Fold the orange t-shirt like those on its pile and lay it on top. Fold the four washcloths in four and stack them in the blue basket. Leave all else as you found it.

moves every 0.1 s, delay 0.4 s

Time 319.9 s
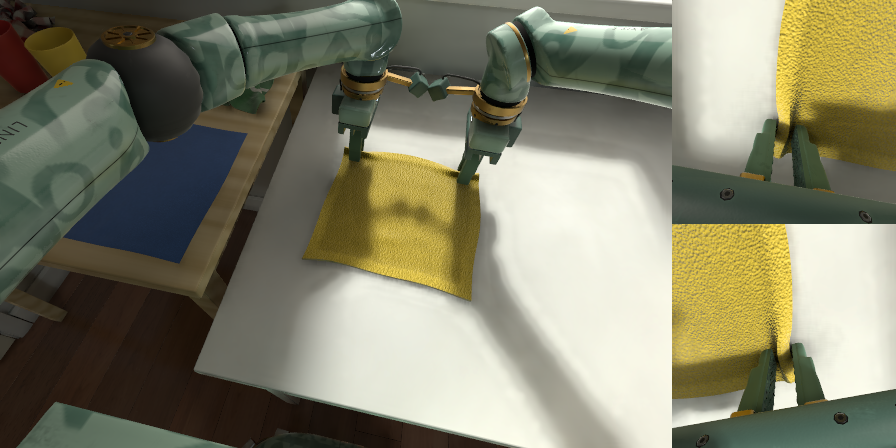C558 R557611346498600495527505596017e588534288 L511612359498600495473494404017e458546315 E512557

R499501496 L499501497
R499501496 L499500496
R499501496 L499500496
R500501497500500499490 L499501498500500500490
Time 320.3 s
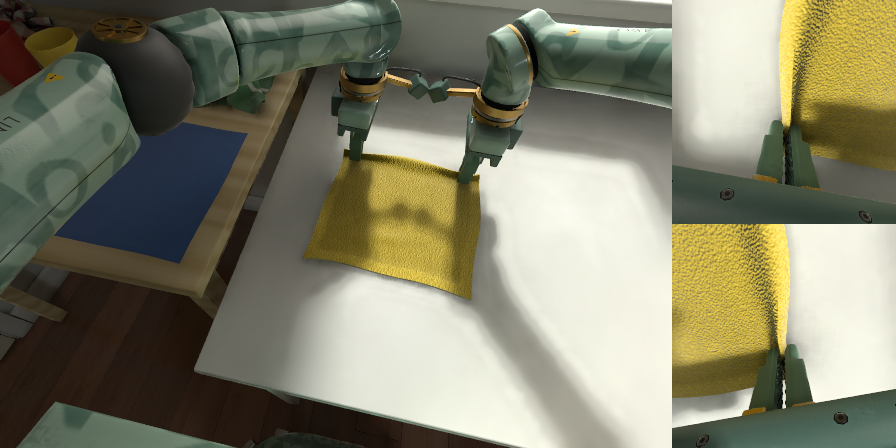C558 R557611345498600495527505596005e589533287 L511612358498600495473494404005e456545315 E512557

R500501498
hold
hold
hold
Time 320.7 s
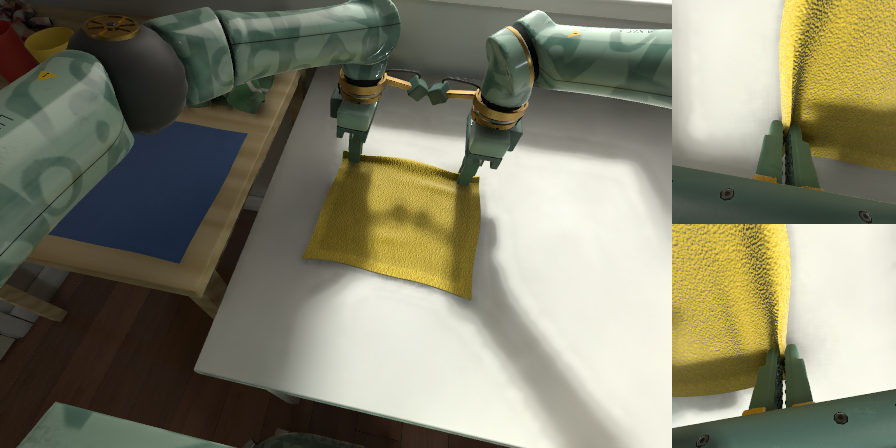C558 R556611344498600495526505596005e590533287 L510612357498600495473495404005e455545316 E512557

hold
R500493497502500500500 L499492497503500499500
R499485494504500499500 L499484495505500499500
R498478491506500498500 L498477493506500499500
R497476489507500498500 L497476490506500498500
R496476485508500498500 L496475486508500498500
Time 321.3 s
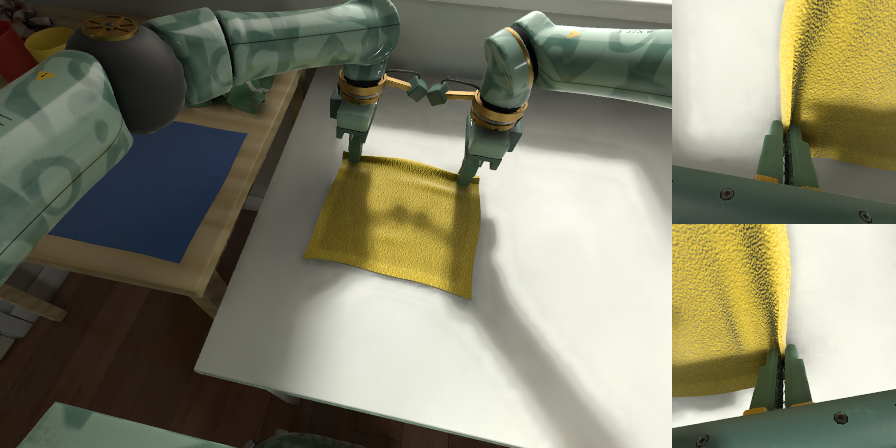C558 R556611344499600495526505596004e590533287 L510612356499600495473494404005e454545316 E512557

R495476481509500498500 L495476482509500497500
R494477476510500497500 L493477477510500497500
R492480472511500497500 L492480472511500497500
R491485469512500497500e510479486 L491484469512500497500
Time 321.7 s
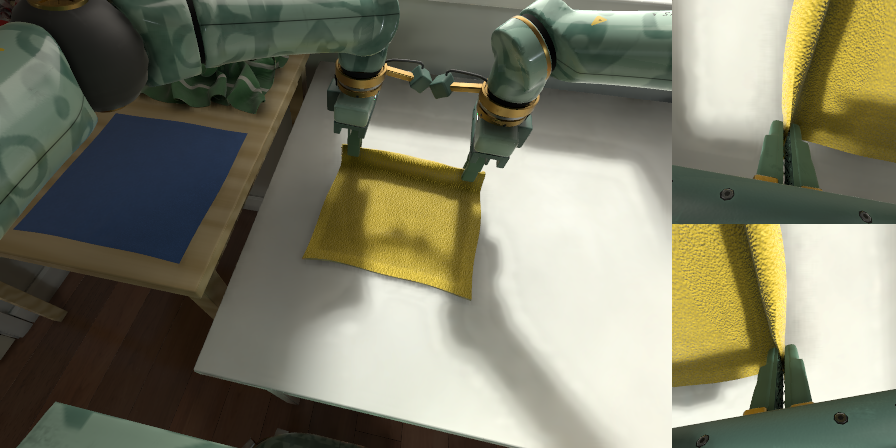C558 R556604341501600503526496596004e595526283 L510604354501600503473503404004e446539317 E512557

R491489467513500496500e507481488 L491489467513500497500
R491494466513500496500 L491494466514500497500
R492500466513500496500 L491499467514500497500
R492507467513501496500 L491506468513500497500
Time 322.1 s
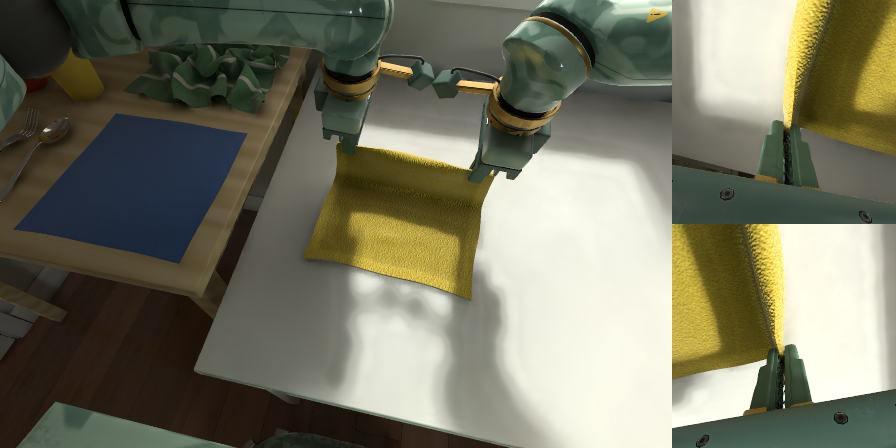C558 R553594331505598519526481595004e602517277 L507594344505598518474519405004e434531317 E512557

R492511470512500496500 L491511471513500497500
R492514473511500497500 L493515473512500497500
R494516477510500497500 L494516477511500497500
R495519481509500497500e474508519 L495519482509500498500
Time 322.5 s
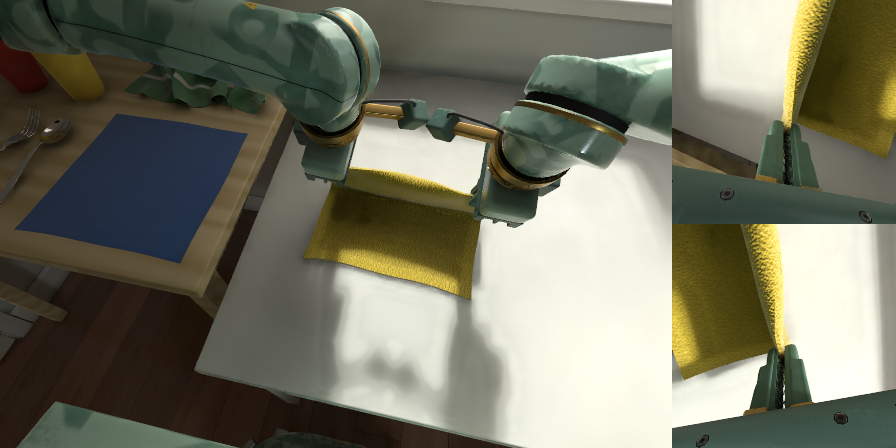C558 R549592317510592538524461589004e605511273 L503592330510592538475539411004e426526316 E512557

R495521485509500498500e459498521 L496521485508500498500
R495520488508500498500e430477520 L496520487507500498500
R497517490506500498500e405463512 L497517489507500499500
R500509494503501498500e429473503 L498510493
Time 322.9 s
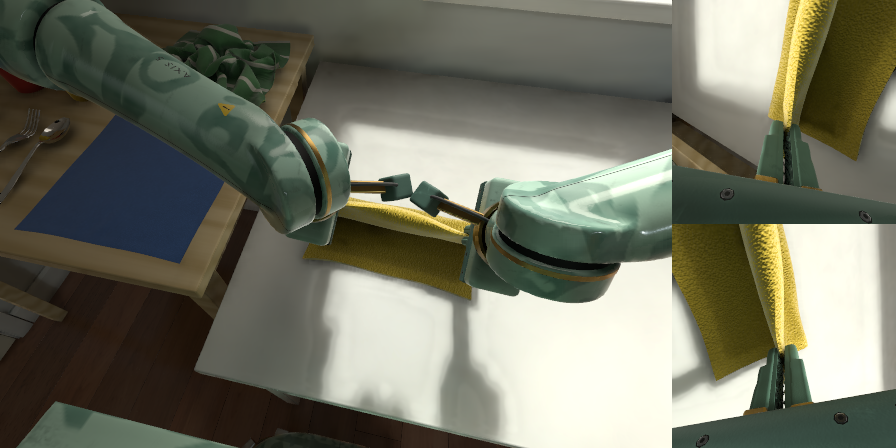C558 R546598306514584552522446581004e599512278 L500597319515584553478555419004e428528316 E512557

Re470490499 L499505498
R502500500 L501500501500500500500
hold
hold
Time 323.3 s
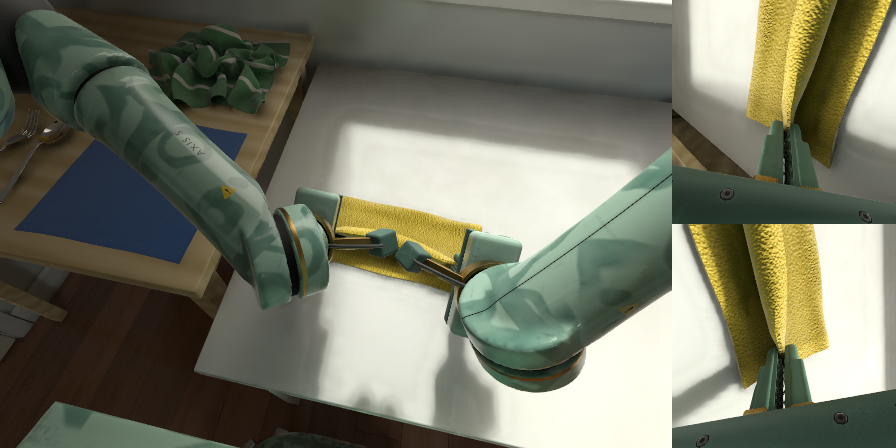C558 R544606301516577562520436574004e572505286 L498606313517577561479563425004e433536317 E512557

hold
hold
R500499499
R500499498 L499499498
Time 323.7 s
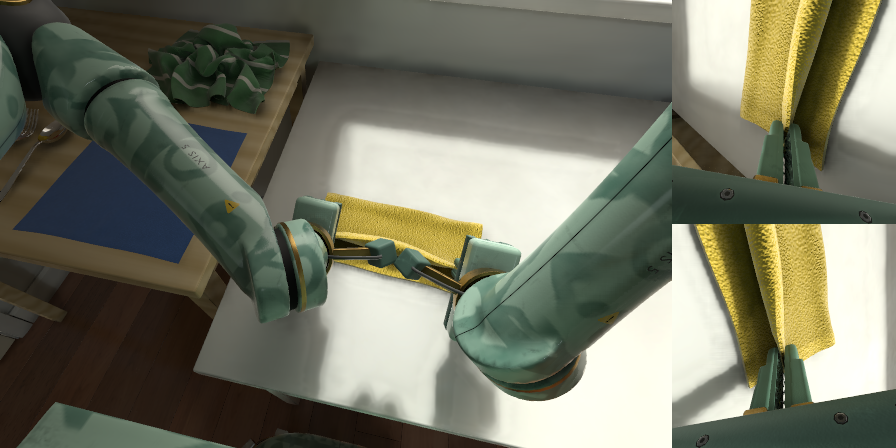C558 R544607300517577562520436574004e564502285 L498607313517577562479564426004e434537317 E512557

R499499496e495500500 L499499496
R499499496500500500516e492498499 L499499496500500500516
R499498497 L499498497
R500499498499500501500 L499499499499500500500
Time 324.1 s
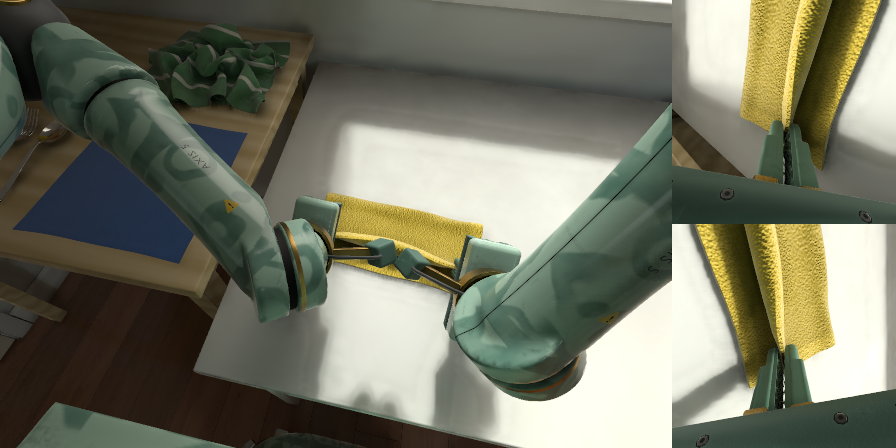C558 R544607300517577562520436574004e564502285 L498607313517577562479564426004e434537317 E512557

R500500498496500502500 L499500498496500501500
R499501497492500502500 L499502496492500502500
R498502495490500503500 L499502495490500503500
R498503494488500503500 L499502495488500503500
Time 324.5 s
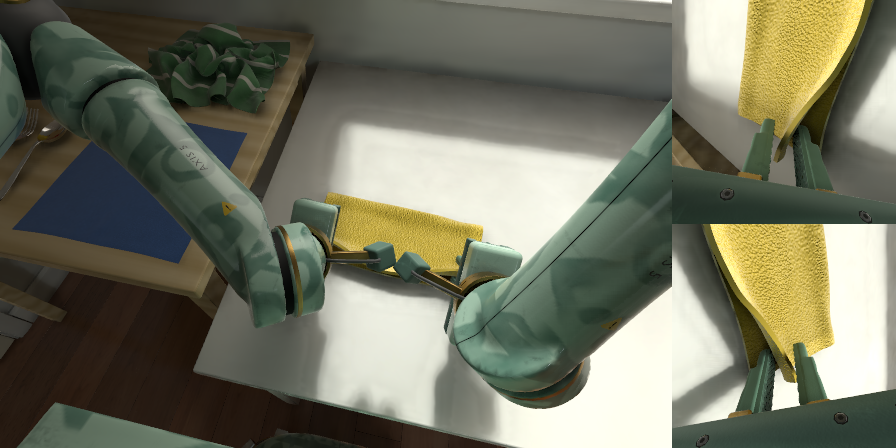C558 R544606298517577562520436574020e562501285 L498606311517577561479564426020e434536317 E512557

R499503494487500503500 L499503494487500503500
R498502493486500504500e528500493 L498503493486500504500
R498502492485500504500e533506494 L498502492485500504500
R498503492485500504500e533509495 L498502492485499504500
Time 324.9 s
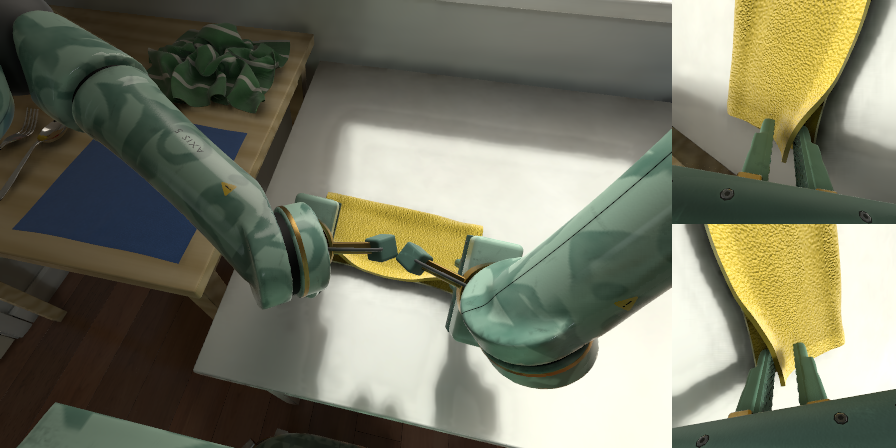C558 R543607297514584552522446581020e569499283 L497607310514584552477554419020e432535317 E512557

R497502491485500505500e527512495 L497502491485499504500
R496502489485500505500e524514496 L497502489484500504500
R496501487485500504500e523515497 L497501487485500504500
R496501485485500504500e522516497 L496501484486500504500
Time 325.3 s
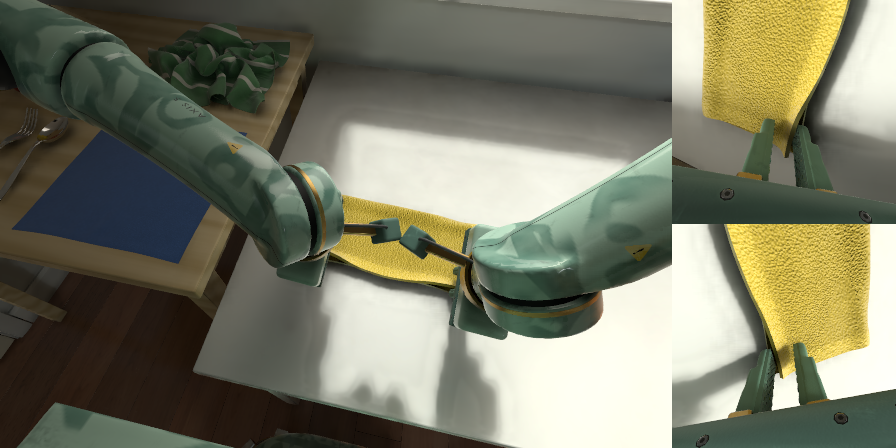C558 R543608294510594533524466591020e580500281 L496608307509594533475534409020e428534316 E512557

R496501484486500504500e520517497 L496501484486500503500
R496494487491500503510e514509496 L497494487490500502510
R498484491496500501500e510496493 L497484491
R499476495499500500509 L498475495499500501506
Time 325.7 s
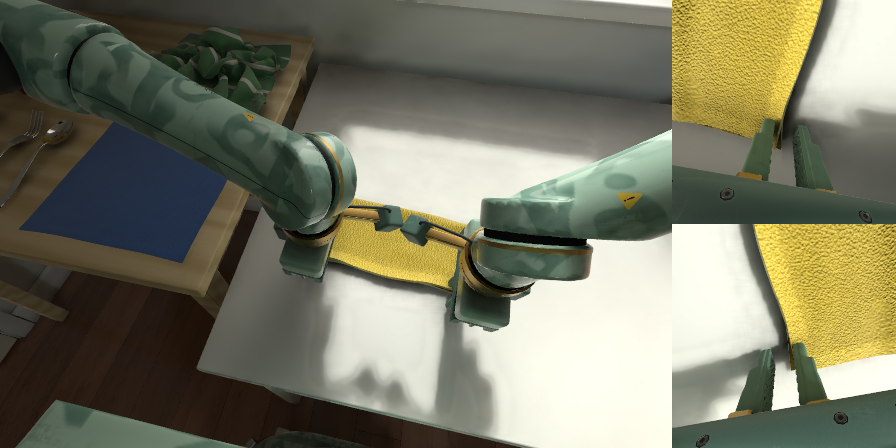C558 R541611290503599511526488596020e591506280 L495611303503599512474512404020e427534317 E512557

R499470498 L500470498
R500476499 L500476498
R500488499 L500488500
L500497500
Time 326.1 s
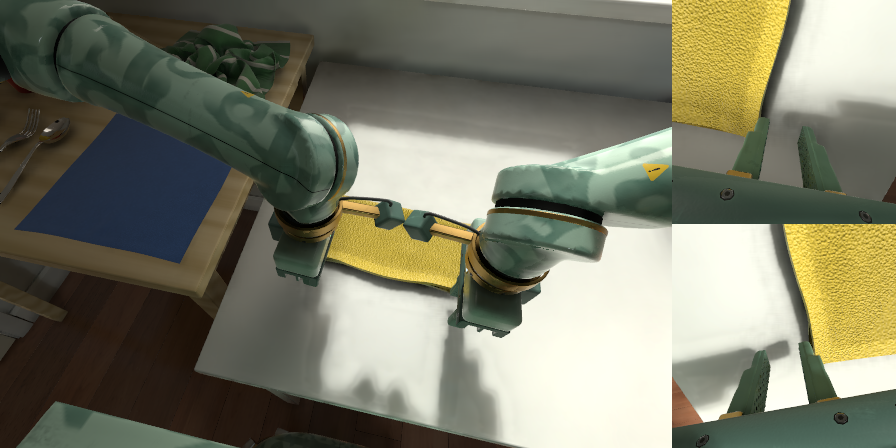C558 R540606285500600500526500597036e597509277 L494606298500600500474500404037e426533316 E512557

hold
hold
R497498503500504500500 L494495501
R494497506500508500500 L489492502
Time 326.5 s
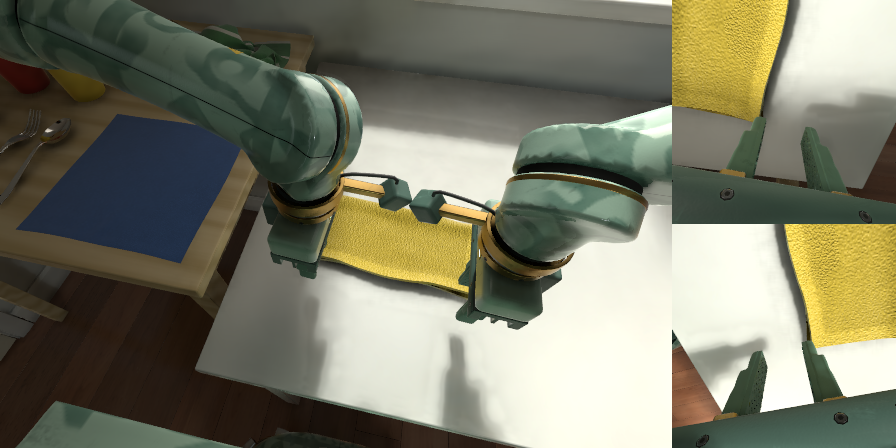C558 R540598285500600500526500597036e599503273 L494598298500600500474500403037e426525315 E512557

R491497508500511500500 L485489503500499499500
R491497509500512500500 L483488503
R490497510500513500500 L481487503500499500500
R489497511500514500503 L480487503500499501500
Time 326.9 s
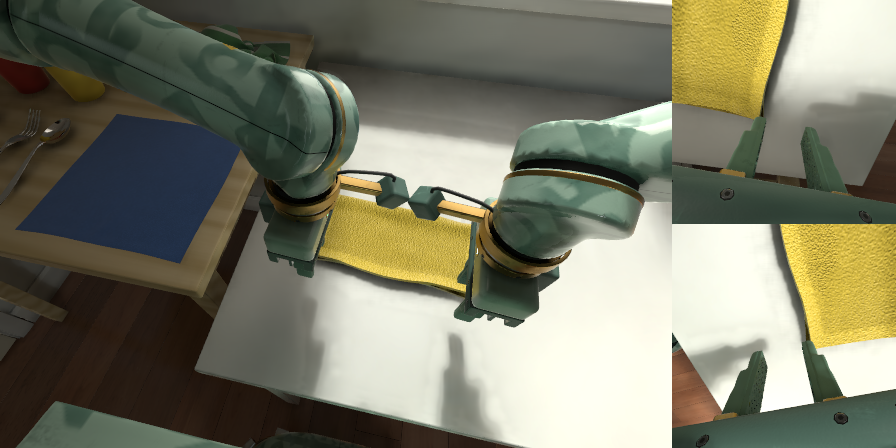C558 R539598286500600500530500595036e599503274 L492597298500600500474500403037e425525315 E512557

R488497512500515500500 L479486505500498500500
R487498512500516500500 L478486506
R486498513501517500500 L476485506500499500500
R485498513501517500500 L476485505500498501500
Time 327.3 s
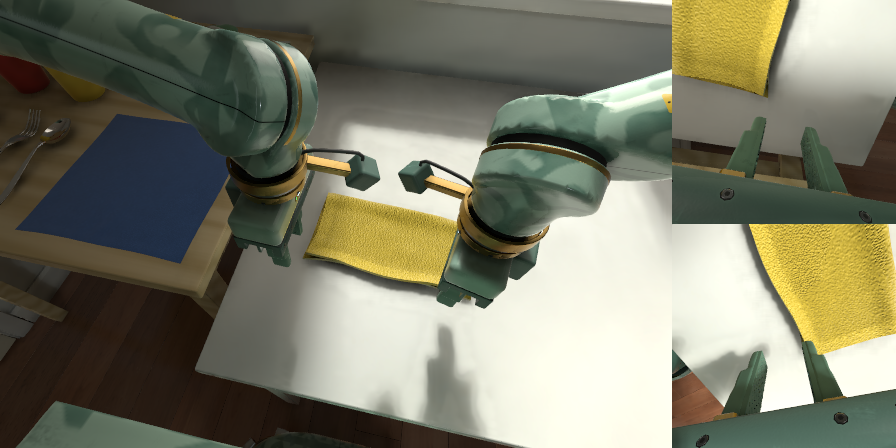C558 R535597290500600500546500589036e596504276 L485592300500600500475500403037e416522312 E512557

R484499513500518500500 L475486506
R484500514500519499500e482501509 L475487507500499500500
R483499514501518499500 L475487508499499500500
R482499514501518499500 L474487508
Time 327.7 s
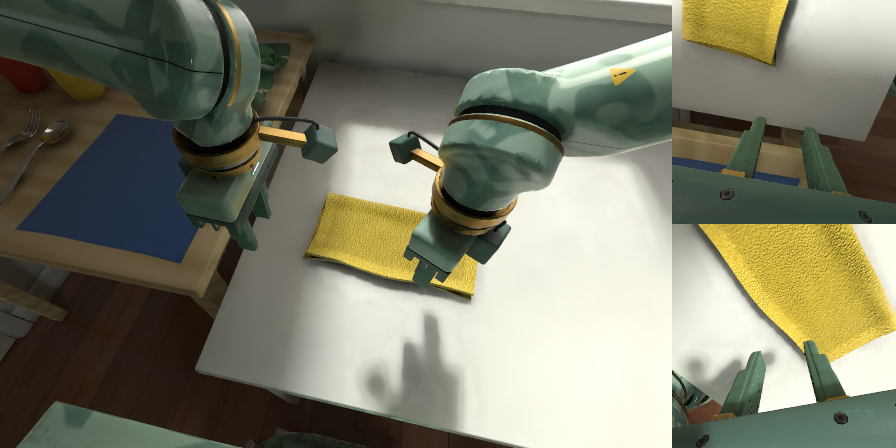C558 R530596296500600500567500575039e591506279 L475586302501600500477501403037e405519307 E512557

R482501514501519499500 L474488508500499501500
R482503514501519498500 L475489508
R481503513501518498500 L476489508
R481503513501518498500 L475489509500500500500
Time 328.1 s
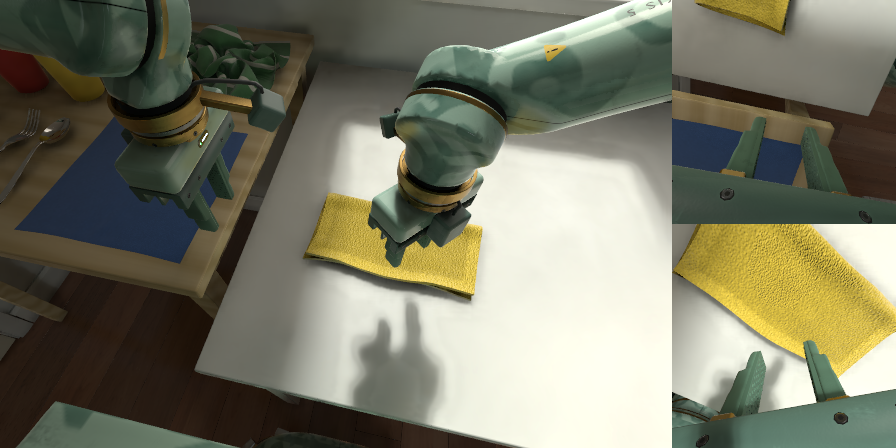C558 R523596301501600500584499554039e584506283 L465580306501600500479500402037e394518299 E512557

R481505513501518498500 L476490509
R481506513501518499500 L477490510
R482506512501517499500 L478491509
R483506512501516499500 L479492509
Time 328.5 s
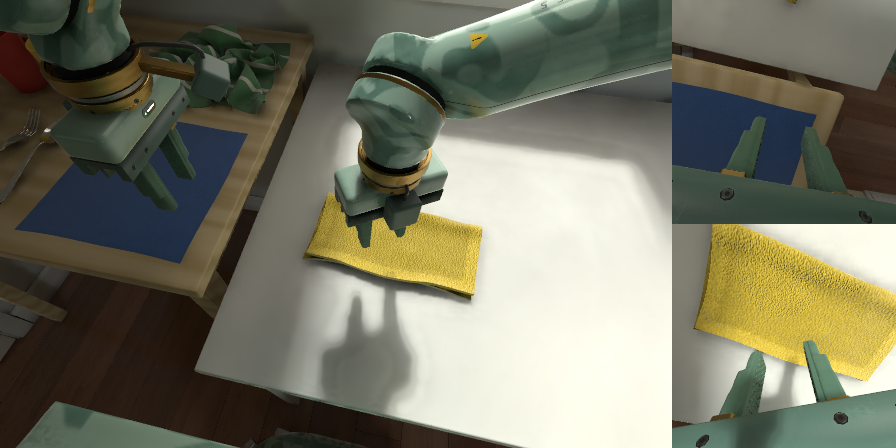C558 R515597307504600500596497529039e575509287 L454575309500600500480500402037e384519291 E512557

R483506511501515498500 L480493509
R484507510500514498500 L482493509
R485507509500513499500 L483494508
R486506508501512499500 L485495507
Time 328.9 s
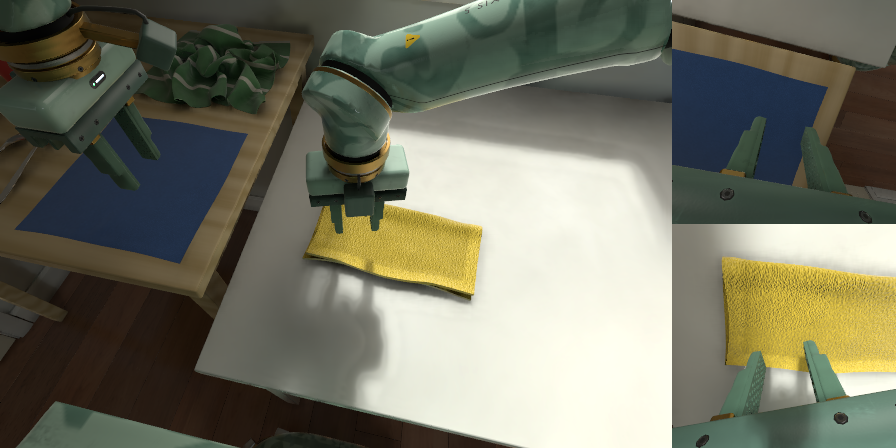C558 R507599313506600499600494503039e565513289 L444571314500600500480500402037e378521285 E512557

R487505507501510499500 L487496506
R489504506501509499500 L489497505500500500500
R494503503 L493498503
hold
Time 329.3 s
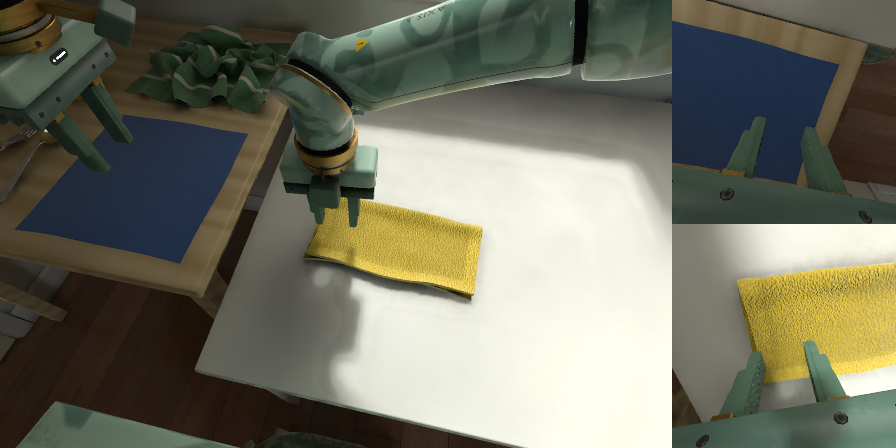C558 R500603317508600497598492482039e556517291 L436569318500600500480500402037e375523280 E512557

hold
hold
R499507500
R497514500
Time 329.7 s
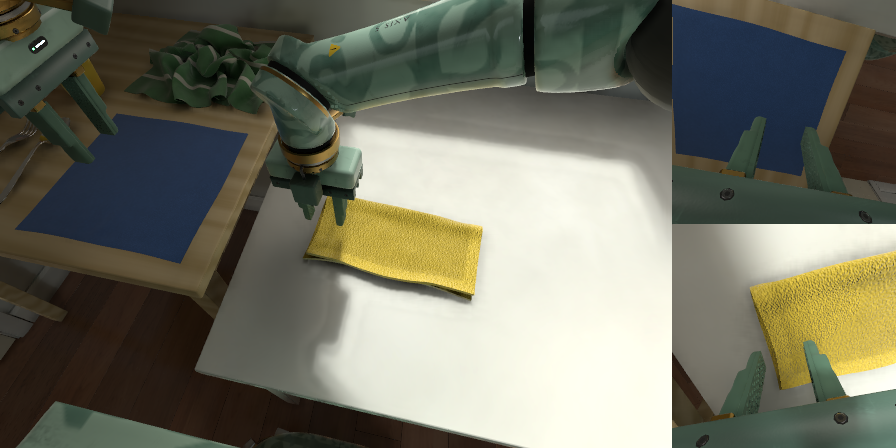C558 R496604320509600497595491472039e550520291 L432568320500600500480500402037e374524278 E512557

R497517500
R497515501
R498510500
hold
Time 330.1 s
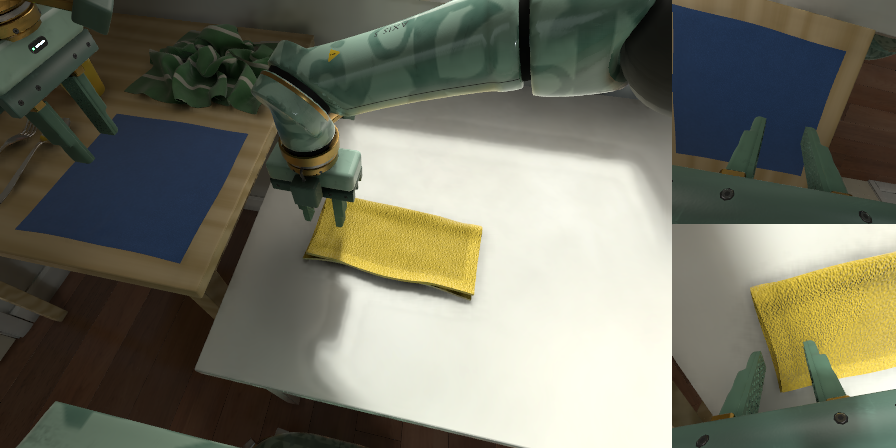C558 R496606320509600498596491472039e550521291 L432568320500600500480500402037e373524278 E512557

hold
hold
hold
R500501499500500501494
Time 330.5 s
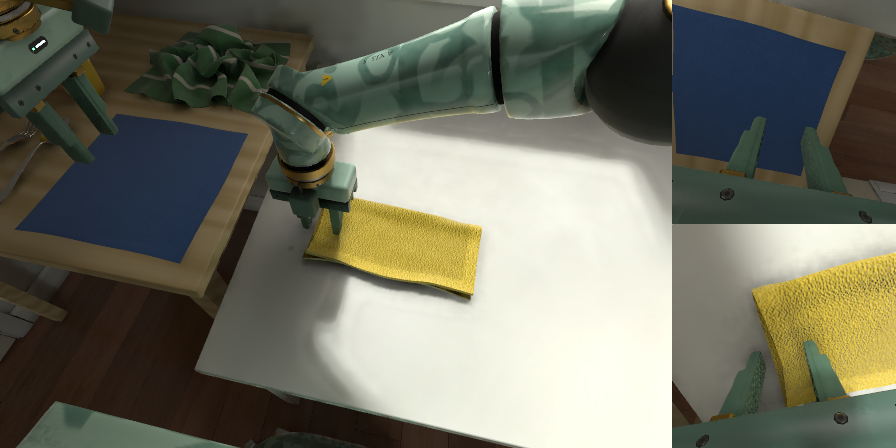C558 R495612320509600498595491472039e548525292 L432568320500600500480500402037e373524278 E512557

R501501499
R502501499500500501493
R503501499
R503501499500500500492
R504501498
R504502498500500500493
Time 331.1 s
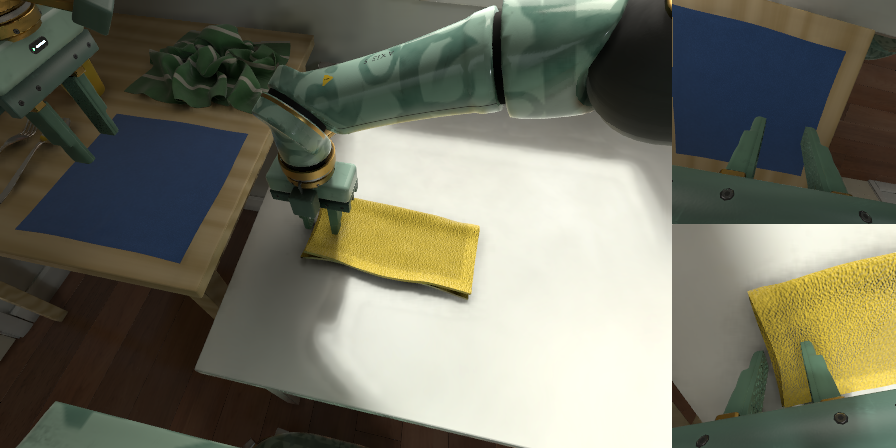C558 R495611320509600498596491472034e548525292 L432568320500600500480500402037e373524278 E512557

R504501498
R504501499500501500494
R504502499500501500494
R504501498
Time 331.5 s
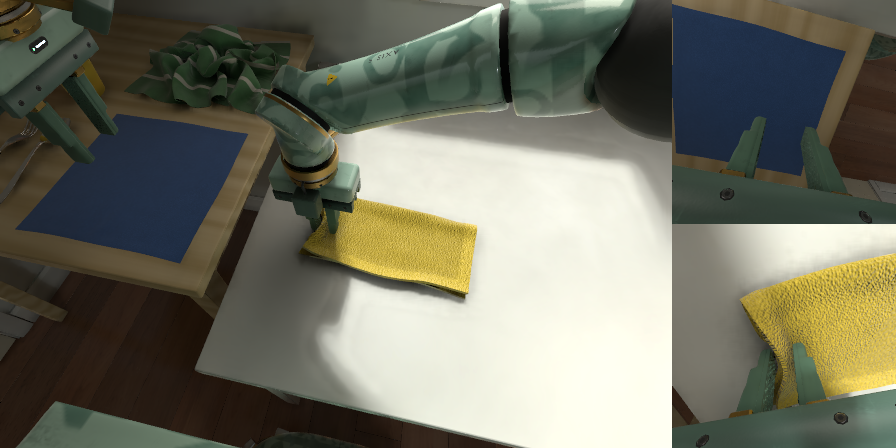C558 R496611320509600498596491472019e549525292 L432568320500600500480500402037e373524278 E512557

R505501498
hold
R503501499
hold
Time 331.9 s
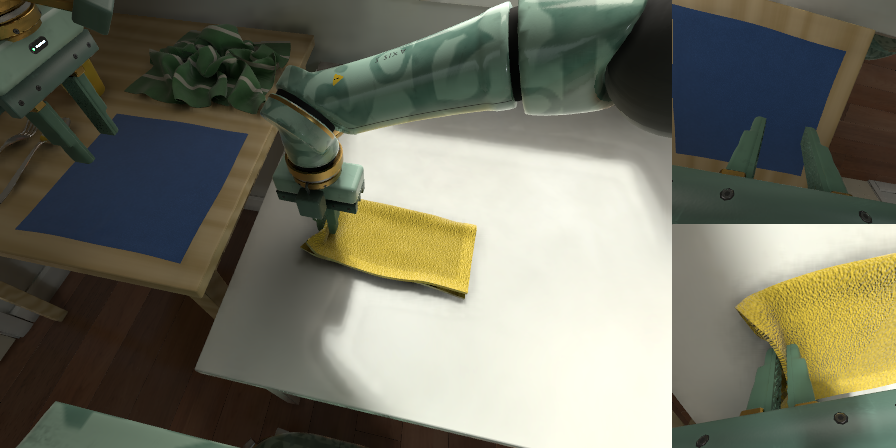C558 R498611319509600498595491471008e551524292 L432568320500600500480500402037e373524278 E512557

hold
hold
R504492498501500504500
R508482497502500507500
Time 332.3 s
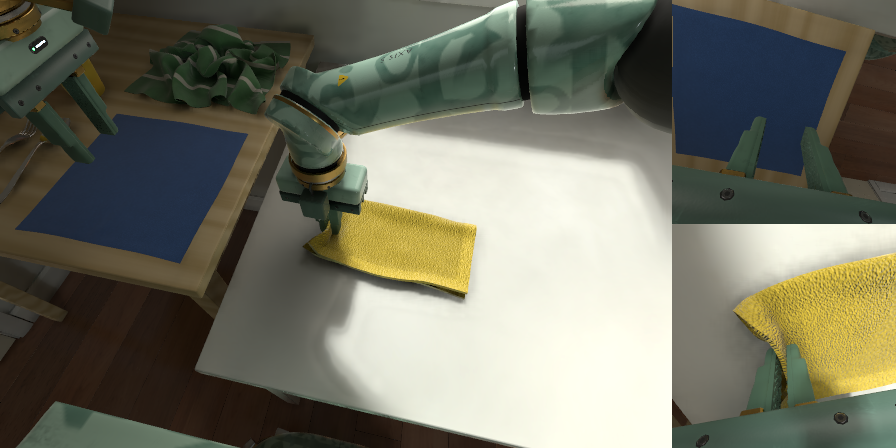C558 R499611319509600498595491471008e552524292 L432568320500600500480500402037e373524278 E512557

R512476497502500509500
R514475496503500511500
R517475495503500512500
R522475494504500513500
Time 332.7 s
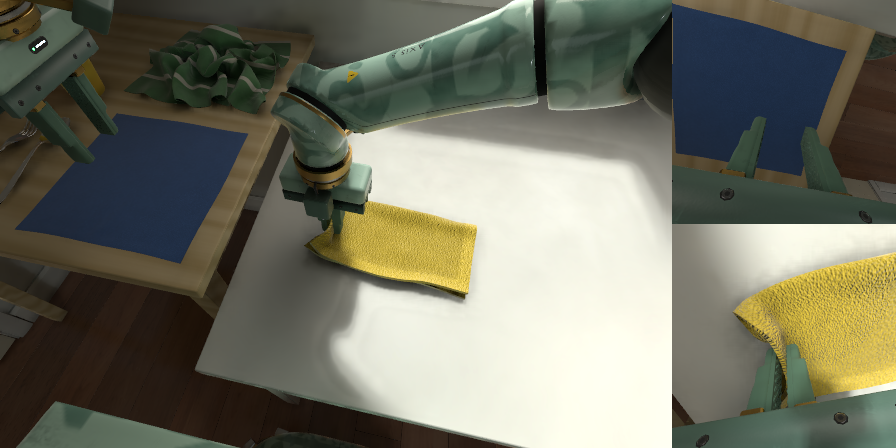C558 R500609318505600499596495471007e554523292 L432568320500600500480500402037e374524278 E512557

R525478493504500514500
R528482492504500515500
R530486492504500516500e559503474
R530490491504500516500
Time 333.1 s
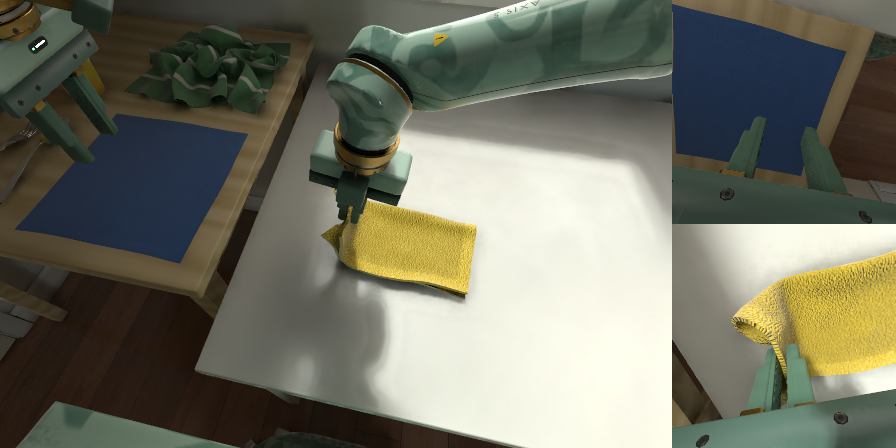C558 R506598317489599504595512472007e571517290 L432568320500600500480500402037e373524278 E512557

R529495491504500516500
R529499492504500516500
R529505492504500516500
R528508493504500515500
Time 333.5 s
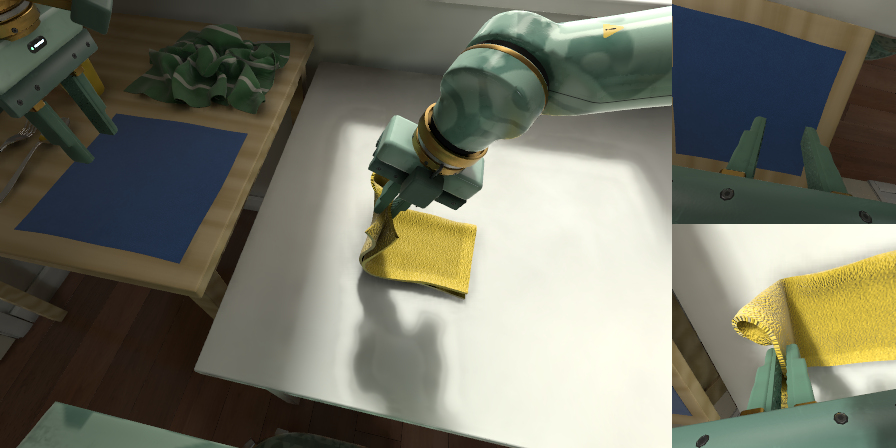C558 R518591314467594511590535473007e595515281 L432568320500600500480500402037e373524278 E512557

R525511493504500515500
R522514493504500514500
R520518494504500513500
R517520496504500512500
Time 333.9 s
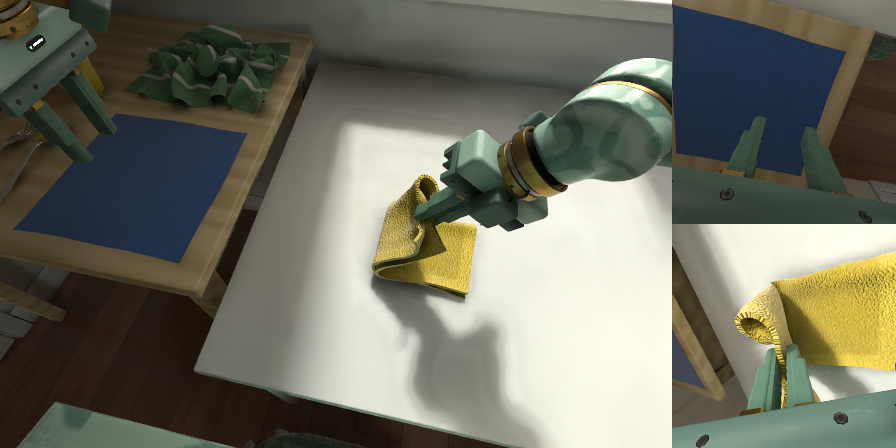C558 R531591310446583516579556476007e617524266 L432568320500600500480500402037e373524278 E512557

R514522496503500510500
R512520497502500508500
R507512498501500505500
R502504499501500502500
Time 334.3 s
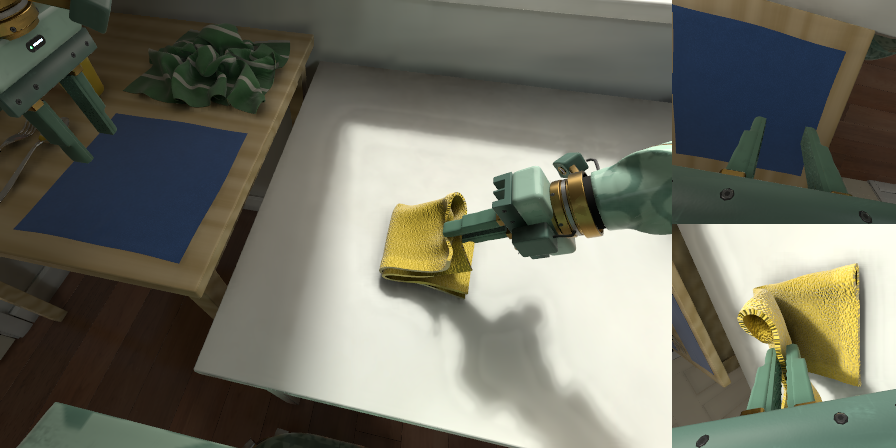C558 R540598308431569521567572480007e628537251 L432568320500600500480500402037e373524278 E512557

hold
hold
hold
hold
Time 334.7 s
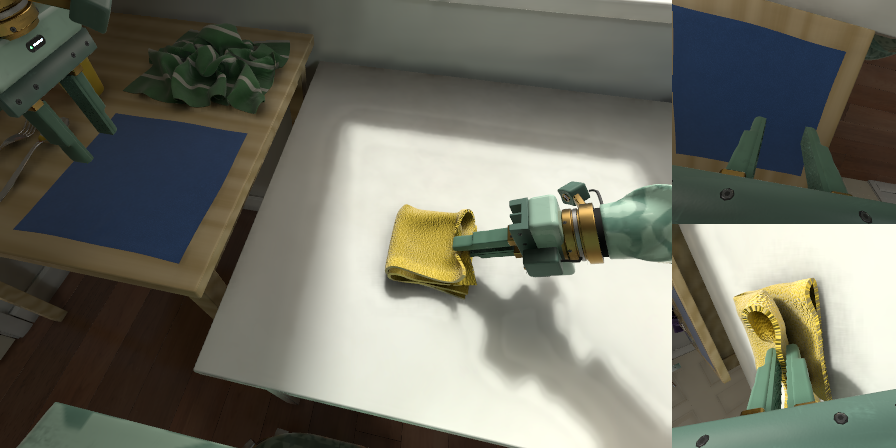C558 R544605307425562522559579482007e630546244 L432567319500600500480500402037e373524278 E512557

hold
R499499499
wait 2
R500499500
hold
R500499500500500500517
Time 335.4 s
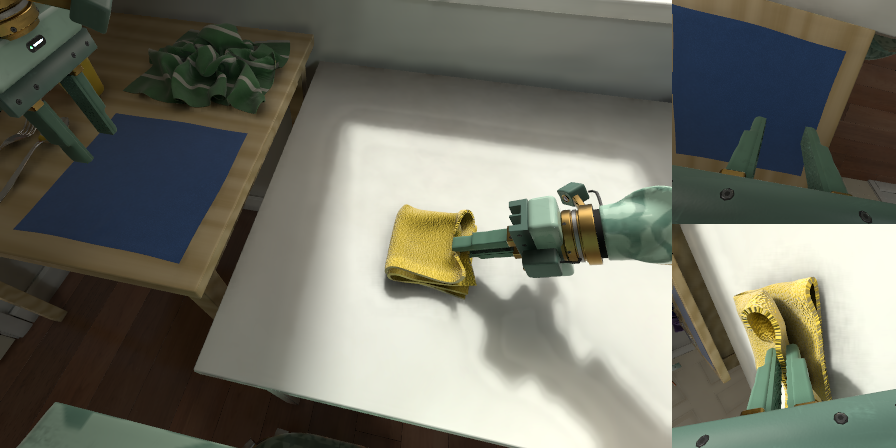C558 R544605307425562523559579482007e631546244 L432568320500600500480500402037e373524278 E512557

R500498499
R501498499500500498500
R502500499499500494500
R502502499497500491500
R503503498496500488500
R505503498496500486500e494480515
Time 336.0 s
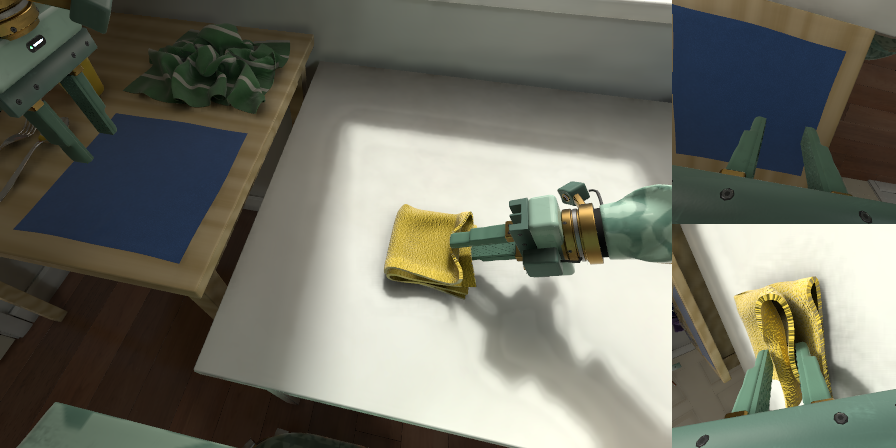C558 R544605307425562523559579482024e631546244 L432568320500600500480500402037e373524278 E512557

R506503498496500485500e493479516
R507503498495500484500e491479518
R508503497495500483500
R508502497495499482500
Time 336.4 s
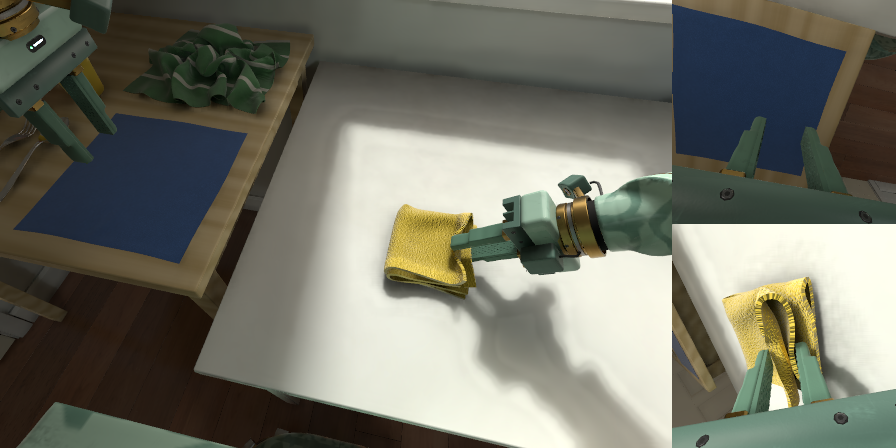C558 R546606306436575519572566479024e629539249 L432568320500600500480500402037e373524278 E512557

R508502497495499482500
R509502497494500482500
R510502497494500482500
R512501497495500482500
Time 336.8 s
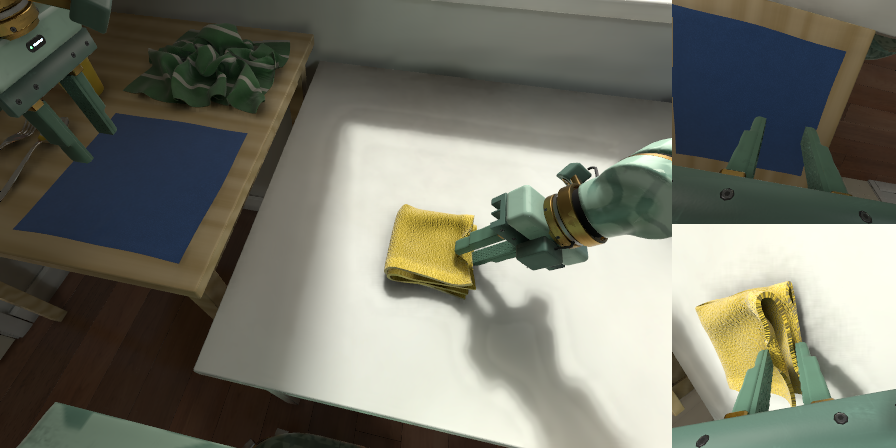C558 R548607306453587514584549475024e626532254 L432567319500600500480500402037e373524278 E512557

R514501496496500483500
R515499495496500485500
R514498495496500487500
R510492497497500491506
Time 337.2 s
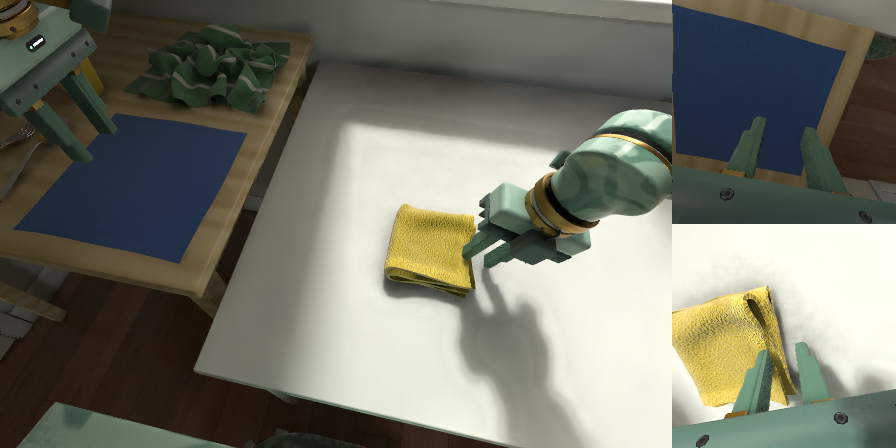C558 R552608304478597506593523472024e619525263 L432567319500600500480500402037e373524278 E512557

R506481498
R498476500500500499503e496483497
R486480503499500498500
R475486506499500496505
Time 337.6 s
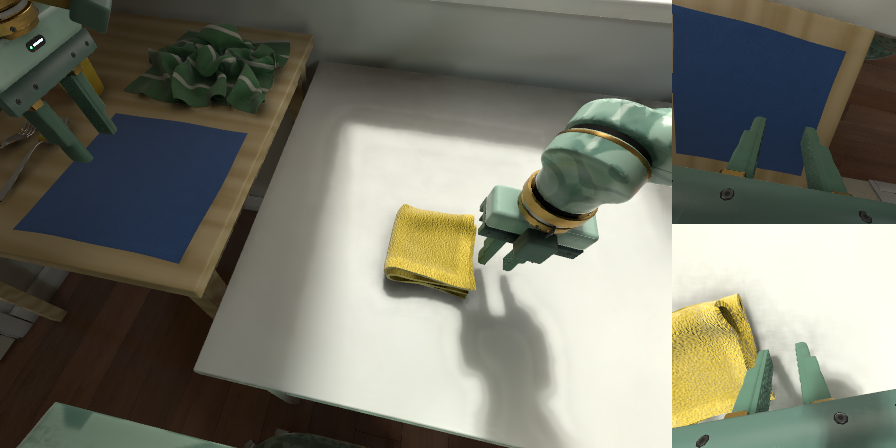C558 R558607303498600501596502471027e613519268 L432567319500600500480500402037e373524278 E512557

R468489509499500496500
R465491511499500496504
R461496512498500495500
R460500512498500494500
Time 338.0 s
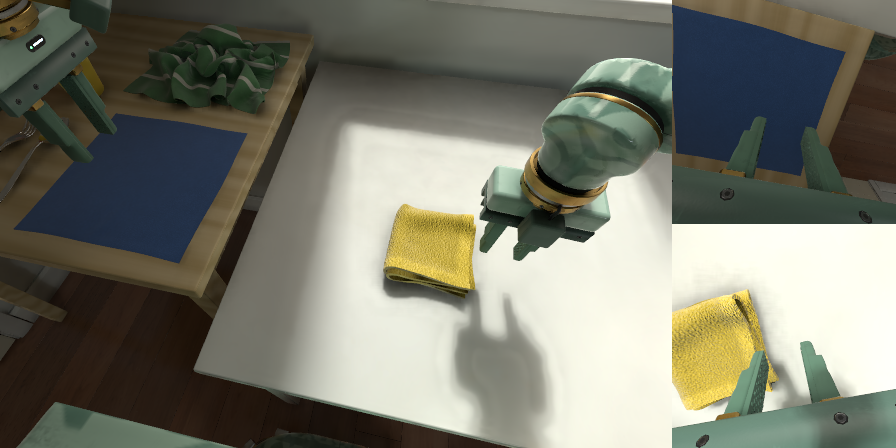C558 R555599304502600500596498471038e610512269 L432567320500600500480500402037e373524278 E512557

R461502511499500495500
R465504510499500496504
R471505509499500496500
R480505506
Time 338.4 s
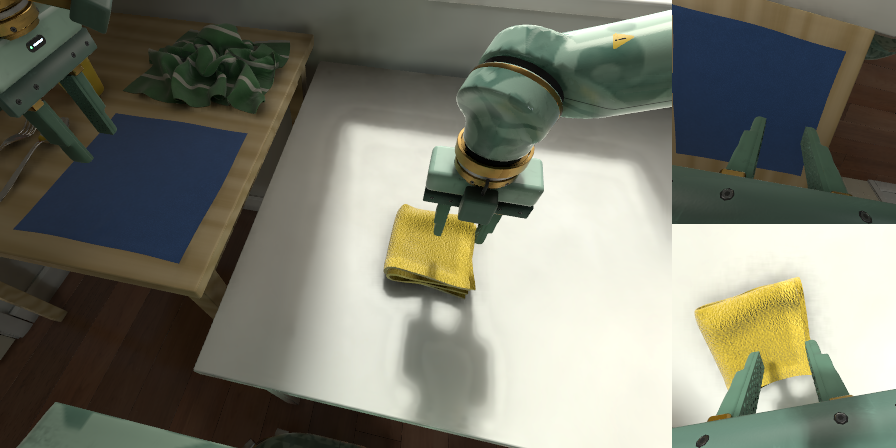C558 R540596308509600497595490471042e595510279 L432567319500600500480500402037e373524278 E512557

R491502503500499499500
R498500501
hold
hold
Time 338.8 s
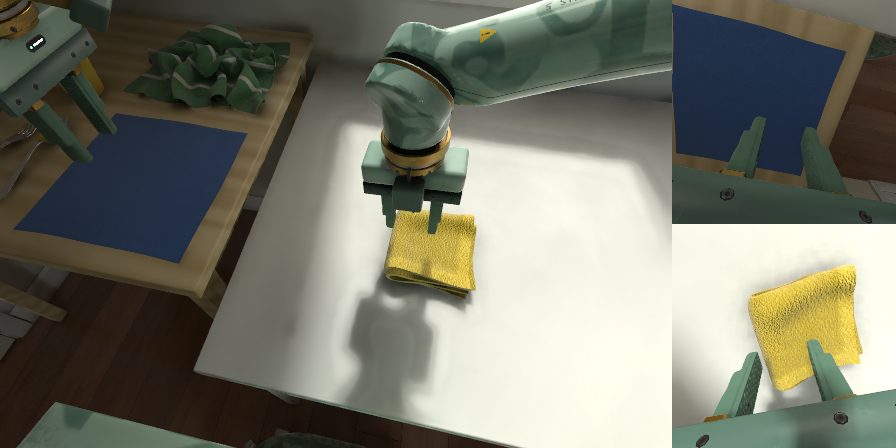C558 R526598313516599495594483472046e577512287 L432568319500600500480500402037e373524278 E512557

hold
hold
R502500500
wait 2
R500499499
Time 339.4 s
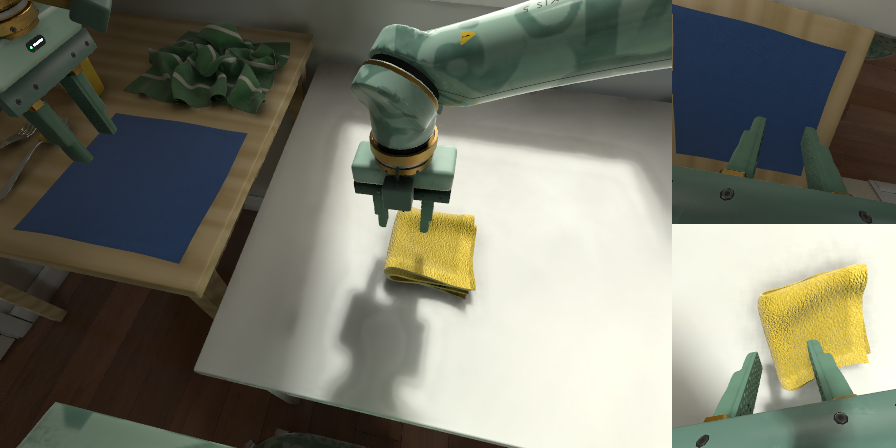C558 R525599313517598495594483472046e574513288 L432568319500600500480500402037e373524278 E512557

hold
R500500499
R499506499
R498513498
R497519497
R497521497
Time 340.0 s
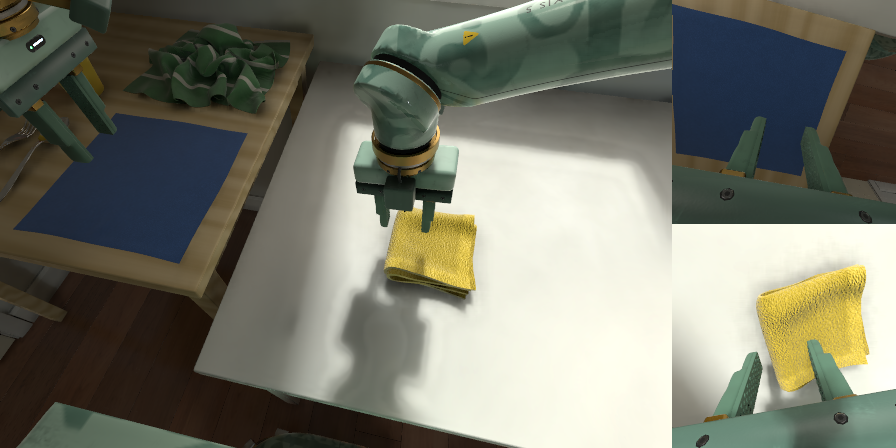C558 R525599313517598495594483472046e574513288 L432568319500600500480500402037e373524278 E512557

R498520498
R498516498
R499509498
hold
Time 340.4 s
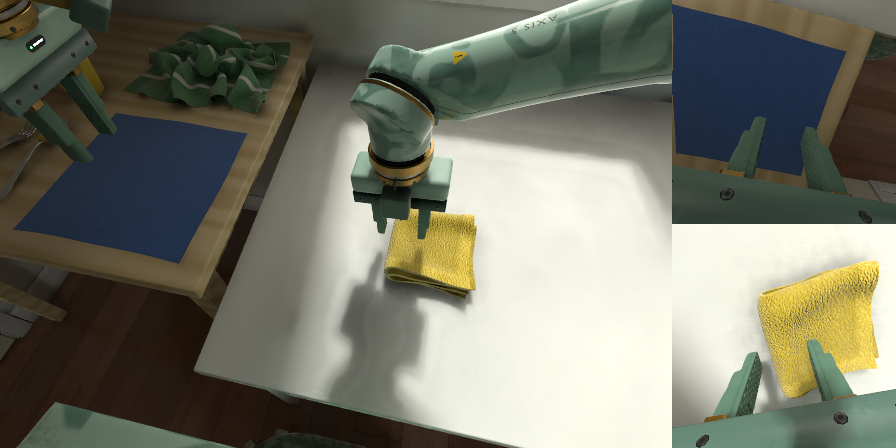C558 R524604313517598495594482472046e573516289 L432568319500600500480500402037e373524278 E512557

R500502499
hold
hold
R500501499
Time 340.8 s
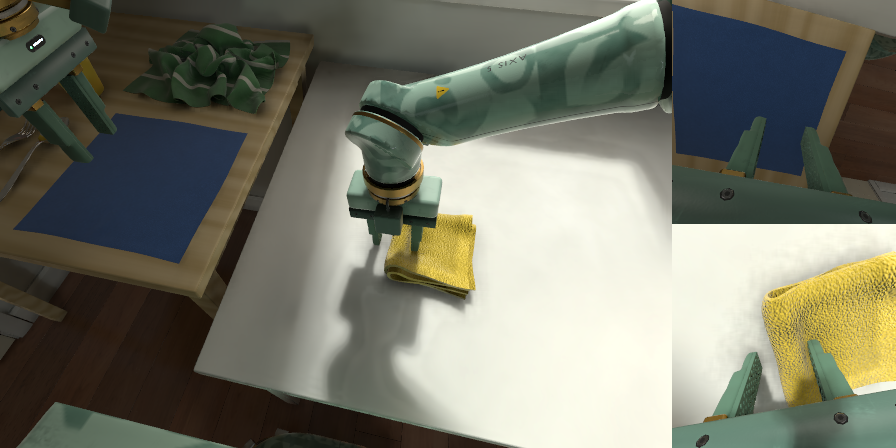C558 R524610312517598495594482472047e572521291 L432567319500600500480500402037e373524278 E512557

R500501499500500501493
R501501499
R502501499500500501490
R502501498
R502501498500500501493
R503501498
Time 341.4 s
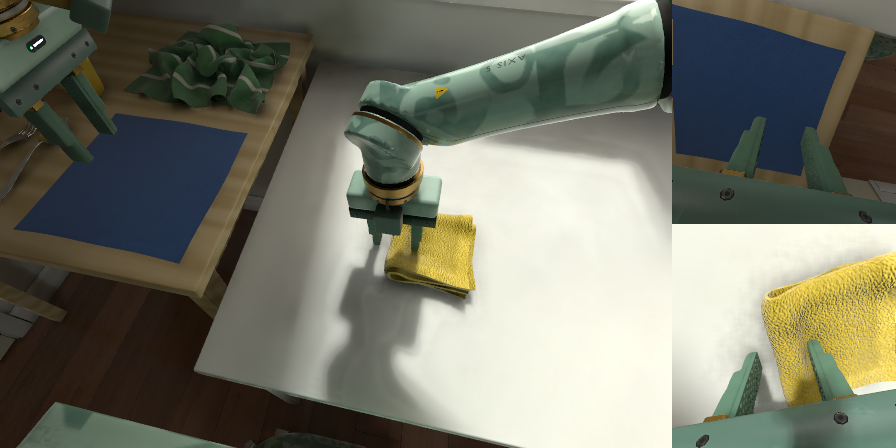C558 R524610312517598495594482472043e572520291 L432568319500600500480500402037e373524278 E512557

R503501499500500500492
R504501499
R504502498500500500490
R505502498
